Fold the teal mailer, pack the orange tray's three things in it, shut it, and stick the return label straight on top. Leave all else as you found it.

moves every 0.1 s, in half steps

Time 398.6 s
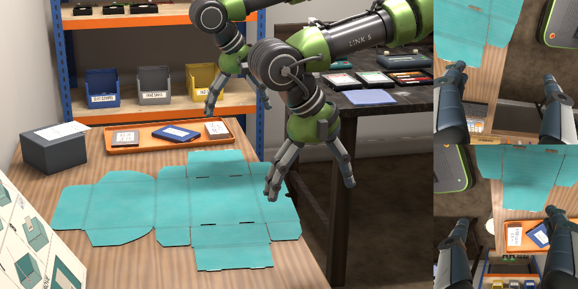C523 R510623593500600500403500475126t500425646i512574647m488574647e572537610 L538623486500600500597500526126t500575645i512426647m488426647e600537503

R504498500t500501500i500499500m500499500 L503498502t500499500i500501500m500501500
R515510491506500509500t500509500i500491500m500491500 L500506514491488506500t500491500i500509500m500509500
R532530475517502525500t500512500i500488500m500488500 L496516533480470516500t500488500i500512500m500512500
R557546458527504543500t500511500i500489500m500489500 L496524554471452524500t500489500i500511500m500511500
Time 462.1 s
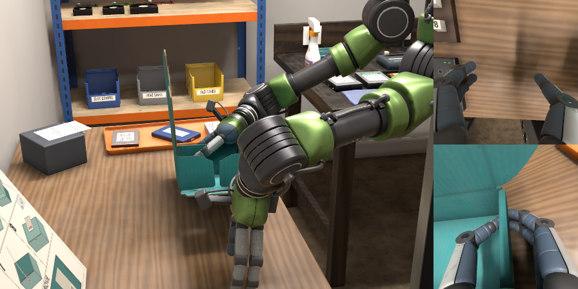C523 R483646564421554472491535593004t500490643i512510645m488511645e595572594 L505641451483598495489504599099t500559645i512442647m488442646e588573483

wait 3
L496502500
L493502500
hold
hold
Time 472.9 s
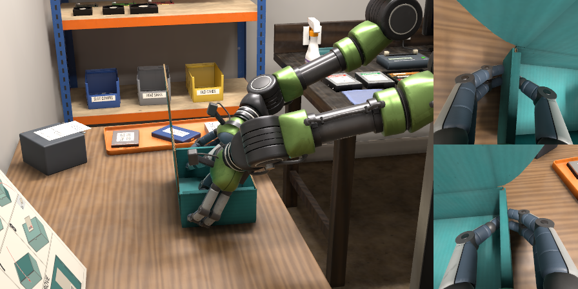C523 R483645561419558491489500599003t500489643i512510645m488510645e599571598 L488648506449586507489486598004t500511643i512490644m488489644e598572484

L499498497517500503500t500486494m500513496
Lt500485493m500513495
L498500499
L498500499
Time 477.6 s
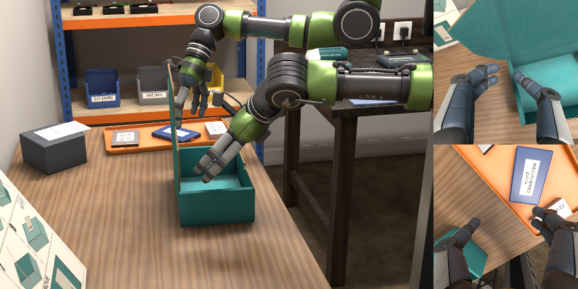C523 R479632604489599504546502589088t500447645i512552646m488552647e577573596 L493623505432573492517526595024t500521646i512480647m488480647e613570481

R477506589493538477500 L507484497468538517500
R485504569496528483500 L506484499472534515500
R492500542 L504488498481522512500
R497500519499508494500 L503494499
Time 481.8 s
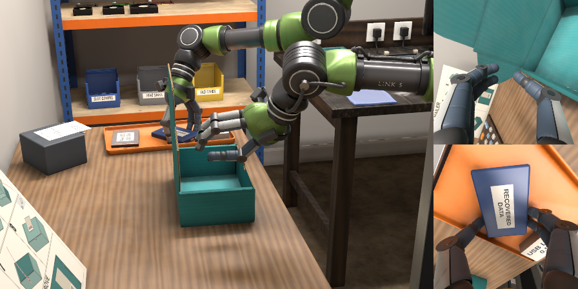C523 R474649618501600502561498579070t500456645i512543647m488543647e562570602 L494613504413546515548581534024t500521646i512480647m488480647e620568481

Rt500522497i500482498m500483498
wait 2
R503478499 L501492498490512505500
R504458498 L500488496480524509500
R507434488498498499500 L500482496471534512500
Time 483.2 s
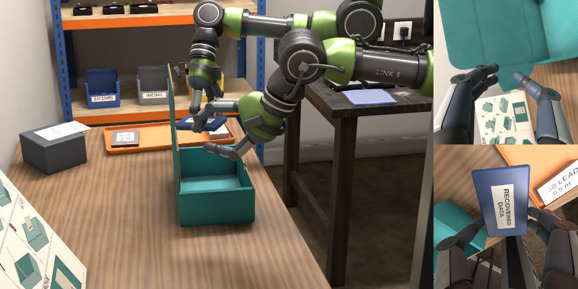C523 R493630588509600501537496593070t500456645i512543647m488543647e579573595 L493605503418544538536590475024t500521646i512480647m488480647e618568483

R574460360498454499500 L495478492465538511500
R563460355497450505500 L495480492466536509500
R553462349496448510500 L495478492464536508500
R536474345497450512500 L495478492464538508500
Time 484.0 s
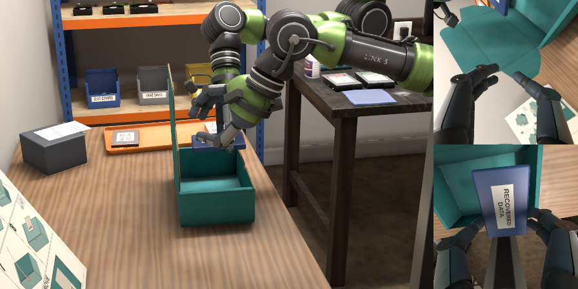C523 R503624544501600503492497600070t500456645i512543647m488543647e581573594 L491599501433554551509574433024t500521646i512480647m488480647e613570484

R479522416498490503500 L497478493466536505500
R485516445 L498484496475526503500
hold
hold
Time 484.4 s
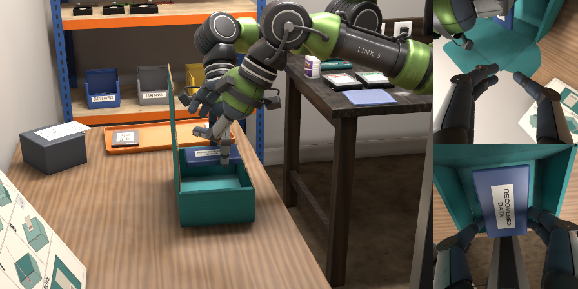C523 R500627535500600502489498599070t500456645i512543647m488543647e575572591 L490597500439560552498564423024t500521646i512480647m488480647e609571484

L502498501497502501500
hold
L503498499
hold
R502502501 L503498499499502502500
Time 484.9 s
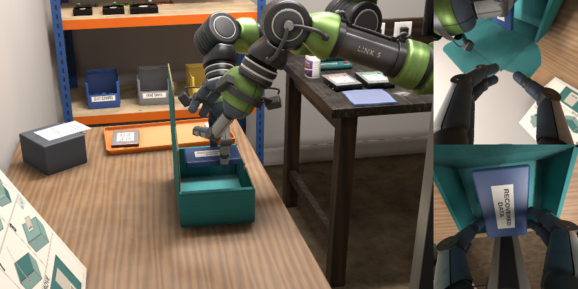C523 R500627535500600502489498599070t500456645i512543647m488543647e575572591 L490597500439560552498564423024t500521646i512480647m488480647e609571484

R500522500500498500500 L501492498490512501500
R499548502 L499484497479522503500
R496568502 L496478495470532502500
R496576502500498500500 L496478495466536502500
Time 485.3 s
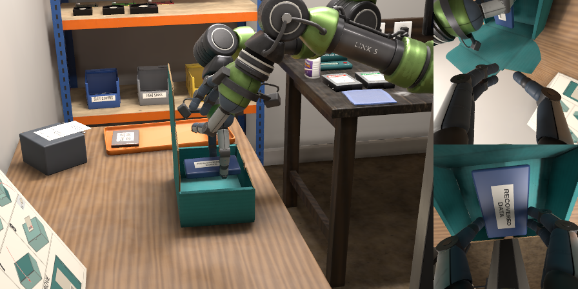C523 R499635535500600502488498599070t500456645i512543647m488543647e574572591 L490595499444565552487555417024t500521646i512480647m488480647e608571484

R496578502 L494476494464538501500
R499574502 L497476493464538501500
R501564503 L497476493464538501500
R503550502 L500478493465536499500
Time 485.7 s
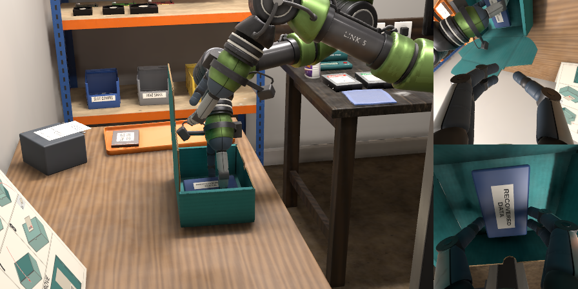C523 R499646535500600502488498599070t500456645i512543647m488543647e572572590 L490592498455575549469538413024t500521646i512480647m488480647e602572484

R502530501 L500482496474526500500
hold
hold
hold
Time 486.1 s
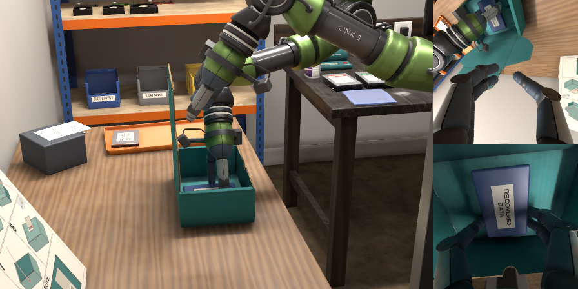C523 R499649535500600502488498599070t500456645i512543647m488543647e572572589 L489590498459579546462530413024t500521646i512480647m488480647e600572484

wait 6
R502500501t500511499i500491499m500491499
Rt500501500i500500501m500500501
Rt500498500i500502500m500502500
Rt500497500i500503500m500503500
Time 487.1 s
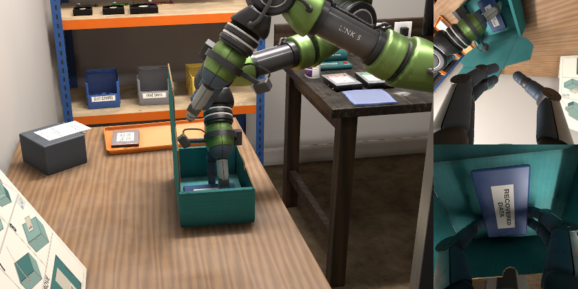C523 R499649535500600502488498599074t500454645i512545647m488545647e572572589 L489590498459579546462530413024t500521646i512480647m488480647e600572484

Rt500496500i500503500m500503500
Rt500493500i500507500m500507500
Ri500506500m500506500
Rt500496500
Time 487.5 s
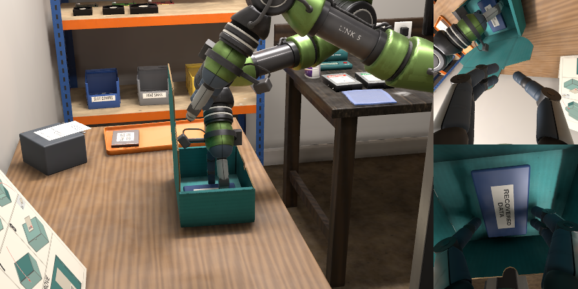C523 R499649535500600502488498599087t500447645i512551647m488551647e572572589 L489590498459579546462530413024t500521646i512480647m488480647e600572484

hold
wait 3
R503474499t500492500i500508500m500509500 L501492498488512500500
R503448499t500488500i500512500m500512500 L499486497477524500500
R503414499 L500478496468534499500
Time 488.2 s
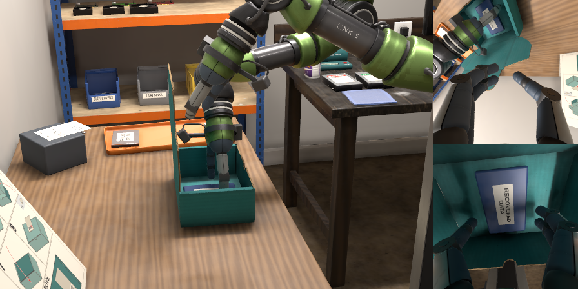C523 R499645535500600502488498599105t500439646i512560647m488561647e572572590 L489589497462582543456525414024t500521646i512480647m488480647e598572484

R502394504 L502476494464536497500
R504378524497500501500 L501476491464536497500
R506374551494500501500 L500476493464538497500
R507378582490502501500 L501476491463538495500
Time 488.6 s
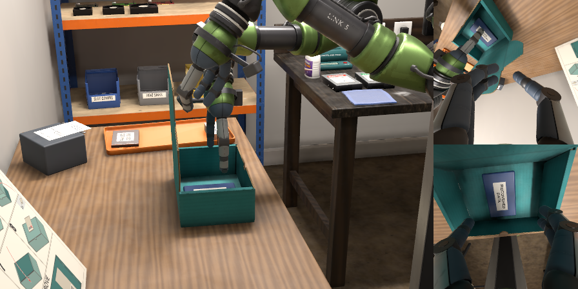C523 R499626539499600500488500599111t500435645i512564647m488563647e576572592 L489586496471590533439510421024t500521646i512480647m488480647e594573484

R508386604488504504500 L500476493463538495500
R500392616486506503500 L501476491463536495500
R490398621487508506500 L501474491464536494500
R465404620490514505500 L499472490462536493500
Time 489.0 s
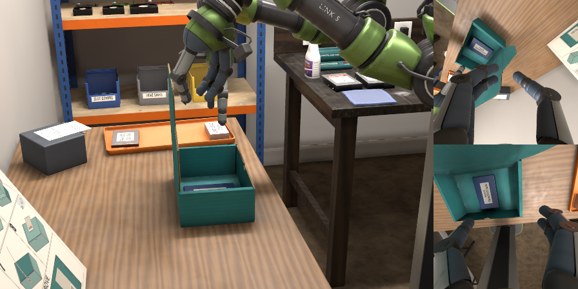C523 R498609557496600492491508599111t500435645i512564647m488563647e582573594 L489582494479596519425497434024t500521646i512480647m488480647e589573484

R443414617491518504500 L497472489462536493500
R418426611494522501500 L497472489462536493500
R400440607496522500500 L497472489464534494500
R387456601499524497500 L498478492473524495500
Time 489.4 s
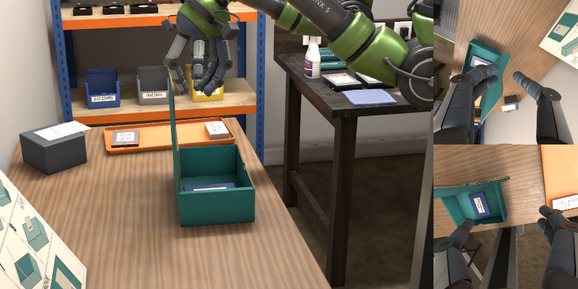C523 R485598574495599489502512599111t500435645i512564647m488564647e573572595 L489578492485599502413488452024t500521646i512480647m488480647e584573485

R379468599502522494500
R375482597505520492500 L502494497494506498500
R375496594509516489500 L503496499
R379520591516508486500
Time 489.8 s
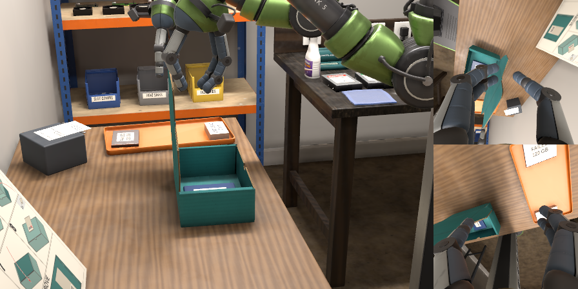C523 R466596589499600491513509599111t500435645i512564647m488564647e553568598 L489577491486599498411487456024t500521646i512480647m488480647e582572486

R385544588518498486500
R398568587520482487500
R414582588520470491500
R429572587513464499500
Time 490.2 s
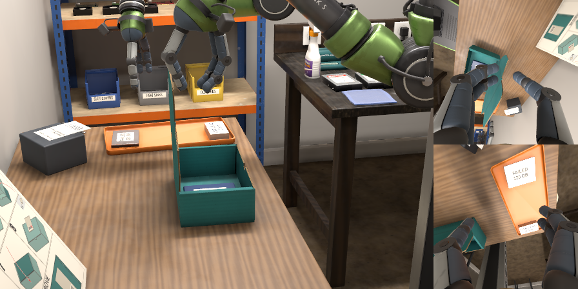C523 R450607604507600502505498600111t500435645i512564647m488564647e534559603 L489577491486599498411487456024t500521646i512480647m488480647e582572486

R438550587506466506500
R448522578500474512500
R458504566497482512500
R475496543
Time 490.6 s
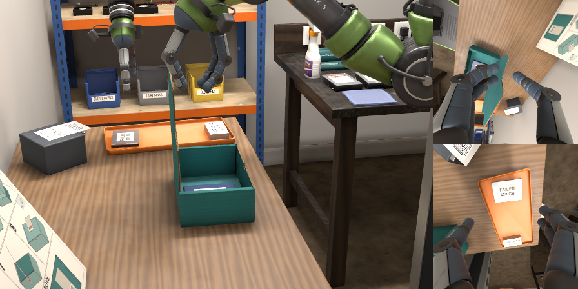C523 R441611616502600502491498600111t500435645i512564647m488564647e523551609 L489577491486599498411487456024t500521646i512480647m488480647e582572486

R486496522498496506500
hold
hold
hold
L503500499
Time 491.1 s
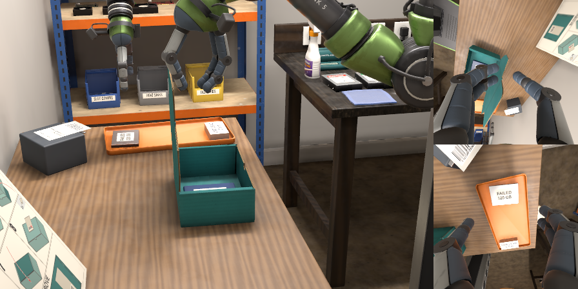C523 R440611618500600502490498599111t500435645i512564647m488564647e522549611 L489577491486599498411487456024t500521646i512480647m488480647e582572486

hold
hold
R504496498 L504500498
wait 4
R503500499
R503504499e497504501 L503498499e492506502
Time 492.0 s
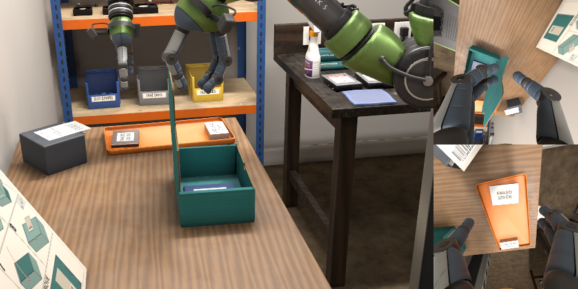C523 R440611618500600502490498599111t500435645i512564647m488564647e522550611 L489577491486599498411487456024t500521646i512480647m488480647e583572486

R503512499e497512501 Le486514503
R503522499e497522501 Le479524503
R503532499e496532500 Le472532506
R503540499e496540500 Le465538506
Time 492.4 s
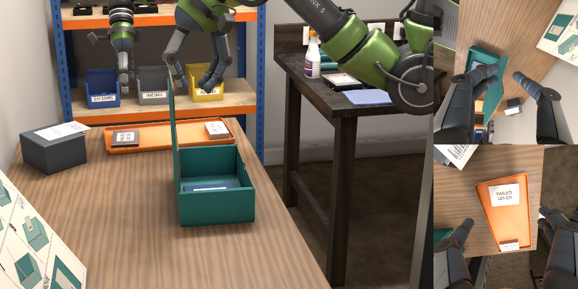C523 R440615618500600502490498599111t500435645i512564647m488564647e522553611 L489577491486599498411487456024t500521646i512480647m488480647e581575486

R501546498e496546500 Le460544508
R501548498e496550500 Le457546508
R502550497e496552500 Le452548508
R504550498e497552501 Le451546510
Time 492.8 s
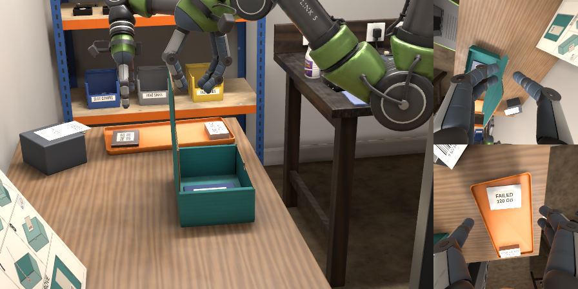C523 R440623617500600502490498599111t500435645i512564647m488564647e522561611 L489577491486599499411487456024t500521646i512480647m488480647e575582487

R504550498e497550501 Le451544510
R503546499e497546501 Le454540509
R503542499e494540501 Le460534508
R503534499e494532501 Le465528506
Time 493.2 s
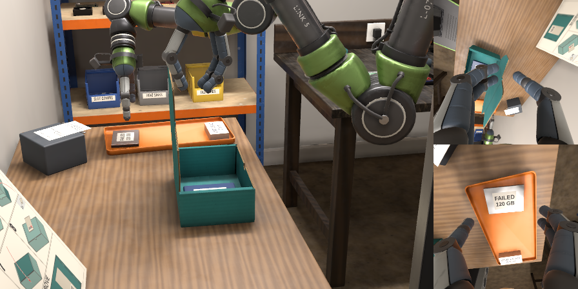C523 R440630617500600502490498599111t500435645i512564647m488564647e522569611 L489577491486599499411487456024t500521646i512480647m488480647e568589489

R503524499e494524501
R503514499e496514500
hold
hold
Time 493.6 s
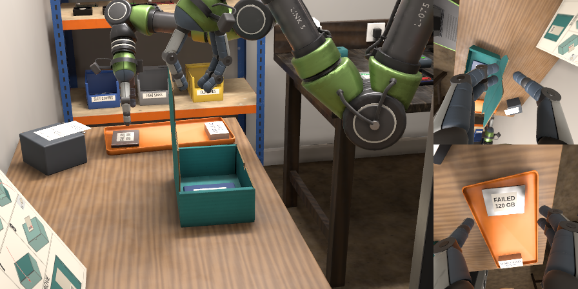C523 R440633618500600502490498599111t500435645i512564647m488564647e522572611 L489577491486599498411487456024t500521646i512480647m488480647e565592489

hold
R502504497t500501500
R502530497t500503501i500499500m500499500 L501502498
R503558495500498500500t500507502i500496501m500496501
R505574496t500502500i500499500m500499500
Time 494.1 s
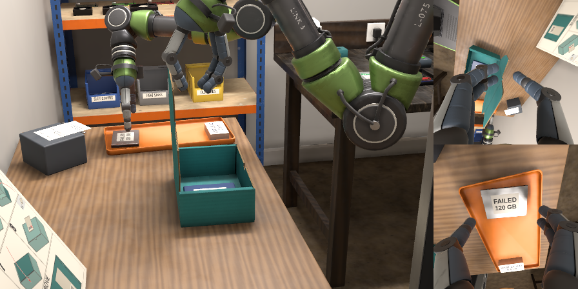C523 R440638617500600502490498599106t500439647i512562647m488562647e522572611 L489577491486599498411487456024t500521646i512480647m488480647e565592489

R504572498t500498499
R504558498i500501499
R503542499
R501530498t500499500
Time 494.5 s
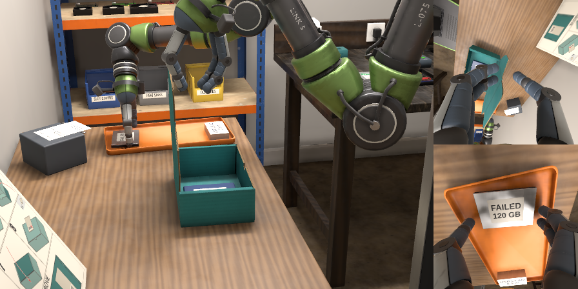C523 R440648617500600502489498599109t500436645i512562647m488562647e520570611 L489577491486599498411487456024t500521646i512480647m488480647e565592489

R501522498
R504514498
R504508498
hold
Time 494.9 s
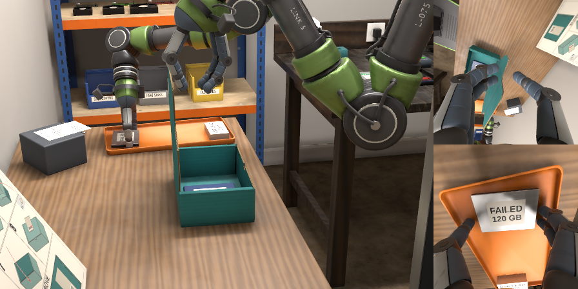C523 R440650617500600501489499599109t500436645i512562647m488562647e519569612 L489577491486599498411487456024t500521646i512480647m488480647e565592489

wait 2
Rt500505500i500496500m500497500
Ri500495500m500496500
Rt500506500i500495500 L503498499
Rt500507501i500494500m500495500
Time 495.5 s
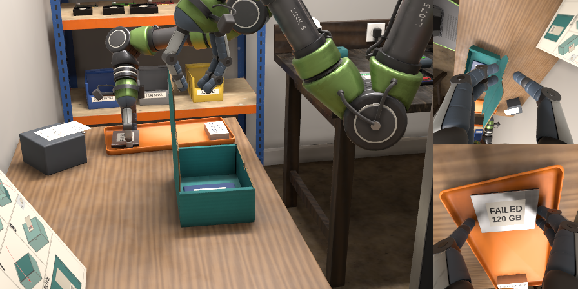C523 R440650617500600501489499599105t500438645i512559646m488561647e518569612 L489577491486599499411487456024t500521646i512480647m488480647e565592489

Rt500507501i500494500m500495500
Rt500508501i500494500m500495500
Ri500494500m500494500
Rt500504501i500498501
Rt500502501m500494501
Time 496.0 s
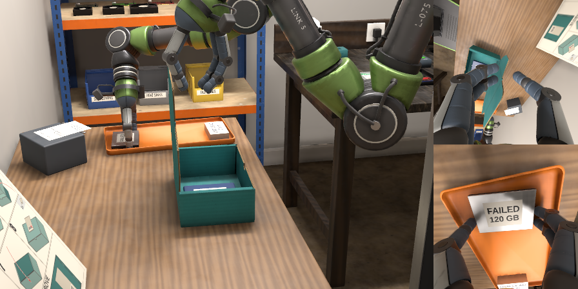C523 R440650617500600501489499599097t500440645i512554646m488555646e518569612 L489577491486599499411487456024t500521646i512480647m488480647e565592489

Rm500494501
Rt500503501i500499500m500499500
Rt500510501i500495500m500495500
Rt500517501i500490500m500491500
Rt500521501i500486500m500487500
Rm500487501
Rt500520501i500485501m500485501
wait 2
R504502500
R504498500e497490501 L501502498
R504488500e497482501 Le514490497
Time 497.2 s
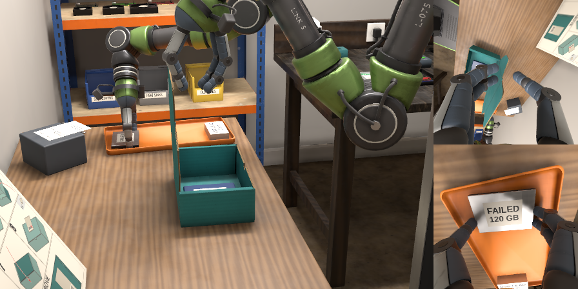C523 R440650617500600501489498599094t500442645i512553647m488553647e518569612 L489577491486599499411487456024t500521646i512480647m488480647e565592489

R504478500e497472501 Le522482495
R503466499e496462500 Le530474493
R503454499e494454501 Le538468493
R504448498e494446501 Le540460492
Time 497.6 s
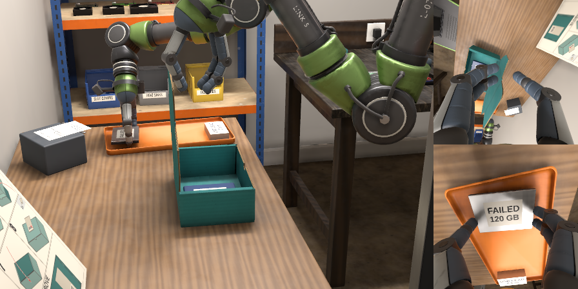C523 R440646617500600502489498599094t500442645i512553647m488553647e519564612 L489577491486599498411487456024t500521646i512480647m488480647e569588488

R504444498e494442501 Le543456492
R504442498e494440501 L503500499e543452492
R503442499e494440501 Le543452492
R503444499e494442501 Le539452491
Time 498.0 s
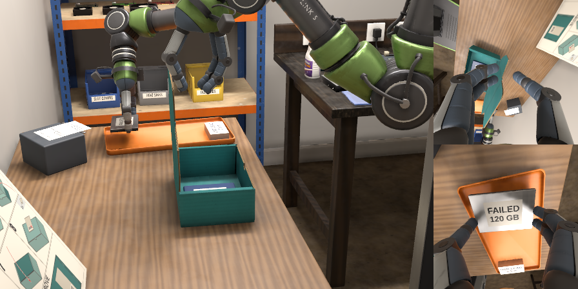C523 R440637617500600502489498599094t500442645i512553647m488553647e519556612 L489577491487599498411487456024t500521646i512480647m488480647e576581487

R503448499e494446501 Le535456494
R503454499e494452501 Le529460495
R501462498e494460501 L503498499e522468495
R501470498e494468501 Le514476497
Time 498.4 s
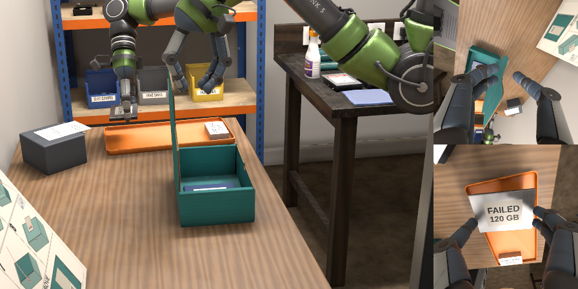C523 R440630617500600502489498599094t500442645i512553647m488553647e519549612 L489577491486599498411487456024t500521646i512480647m488480647e581574486

Re494480501
hold
hold
hold
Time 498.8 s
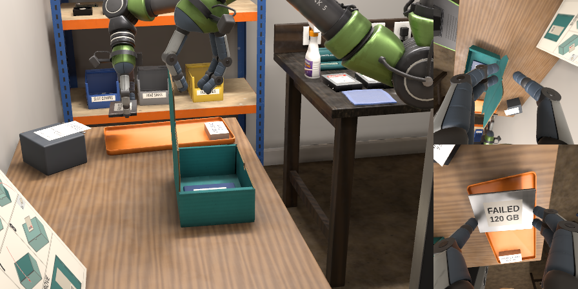C523 R440628617500600502489498599094t500442645i512553647m488553647e518547612 L489577491486599498411487456024t500521646i512480647m488480647e583573486

R513484487498496499500
R521474473499492497500
R534458457500488496500 L504498498
R539442446502488494500
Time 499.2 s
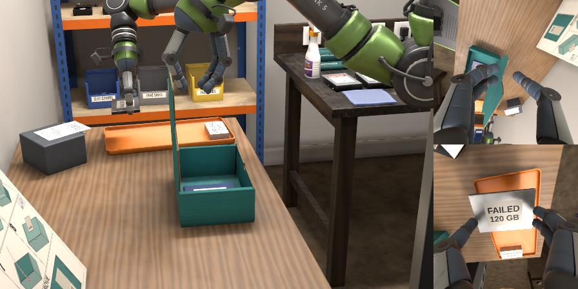C523 R443624613501600502485499599094t500442645i512553647m488553647e521550610 L489577491486599498411487456024t500521646i512480647m488480647e583573486

R530416441506494494500
R514392440509502496500
R490374444511516502500
R478368448509526508500
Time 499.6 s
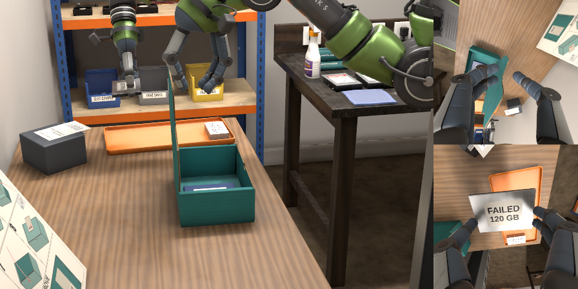C523 R444608604502600506487494599094t500442645i512553647m488553647e526554604 L489577491486599498411487456024t500521646i512480647m488480647e583573486

R500378443505530518500
R541396438504528524500
R591430434501516524500
R622460437502504520500
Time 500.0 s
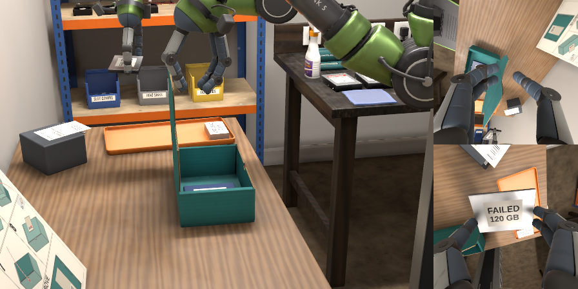C523 R450593595492599509501491600094t500442645i512553647m488553647e535560600 L489577491486599498411487456024t500521646i512480647m488480647e583573486

R642484440500494514500
R646498441501490510500
R644508440500486507500
R642514436500484504500
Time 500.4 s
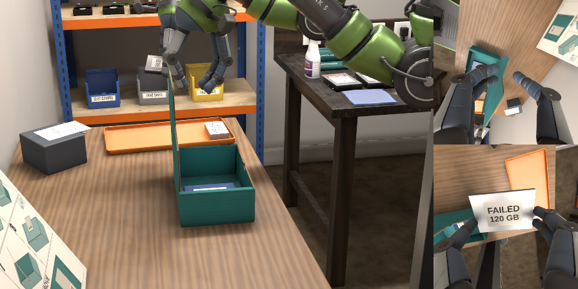C523 R472593585485598509496490599094t500442645i512553647m488553647e556570596 L489577491486599499411487456024t500521646i512480647m488480647e583573486

R636520427499482502500
R628528417498482499500
R609544406496486495500
R587560396494488491500
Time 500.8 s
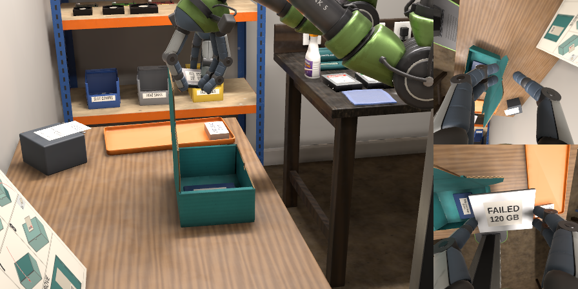C523 R491598572485599507487491599094t500442645i512553647m488553647e576573594 L489577491486599499411487456024t500521646i512480647m488480647e582573486

R560574389493492489500
R537584384492496486500
R522590382494500487500
R514592384494502487500
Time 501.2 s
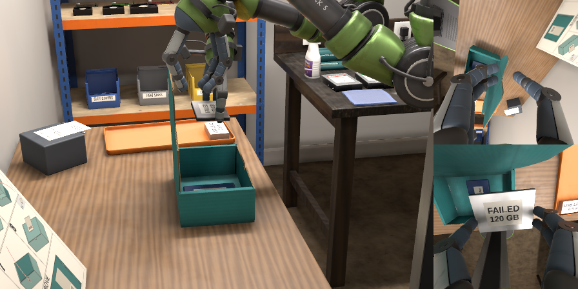C523 R497611554492600504485495599094t500442645i512553647m488553647e580573594 L489577491486599498411487456024t500521646i512480647m488480647e582573486

R510586393496504488500
R509578404496504488500
R510564421496504491500
R507550436497504493500
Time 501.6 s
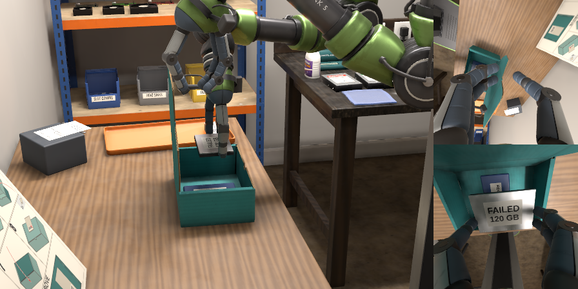C523 R498624539498600502487497599094t500442645i512553647m488553647e576573592 L489577491486599499411487456024t500521646i512480647m488480647e582573486

R507532459
R504516479
hold
hold
hold
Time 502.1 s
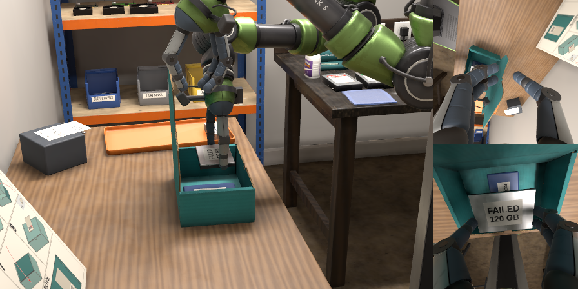C523 R499627535499600502488498599094t500442645i512553647m488553647e574573591 L489577491486599499411487456024t500521646i512480647m488480647e582573486

hold
hold
hold
R501500503
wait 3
R502520501
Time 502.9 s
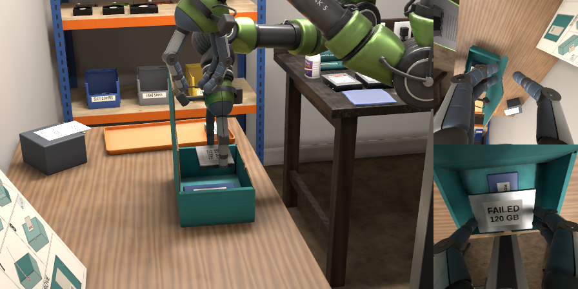C523 R499627535499600502487498599094t500442645i512553647m488553647e574573591 L489577491486599499411487456024t500521646i512480647m488480647e582573486

R502540504
R502560504
R501566503
R502566501
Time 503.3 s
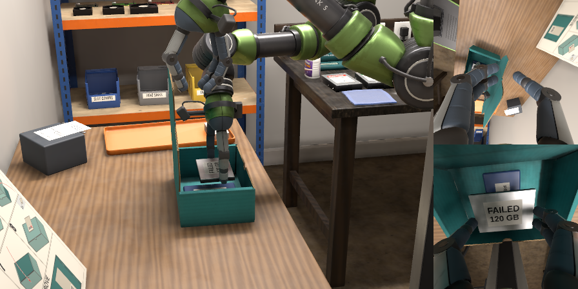C523 R499636536500600502487498599094t500442645i512553647m488553647e574573591 L489577491486599499411487456024t500521646i512480647m488480647e582573486

R502562501
R502552501
R502540501
R502524501
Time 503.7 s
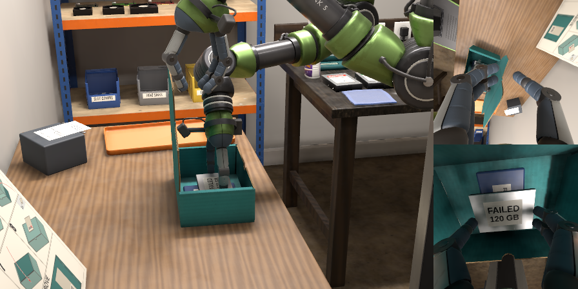C523 R499644536499600502488498599094t500442645i512553647m488553647e573572590 L489577491486599499411487456024t500521646i512480647m488480647e582573486

hold
R503504499
hold
hold
hold
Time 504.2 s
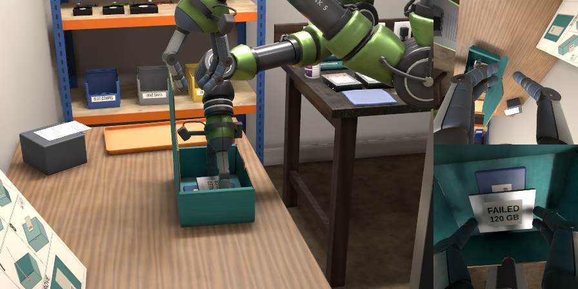C523 R499645536499600502488498599094t500442645i512553647m488553647e573572590 L489577491486599499411487456024t500521646i512480647m488480647e582573486

Rt500515501i500489500m500489500
R502498501t500505500i500496500m500496500
Rt500499500i500501500m500501500
Rt500498500i500502500m500502500
Rt500497500i500503500m500503500
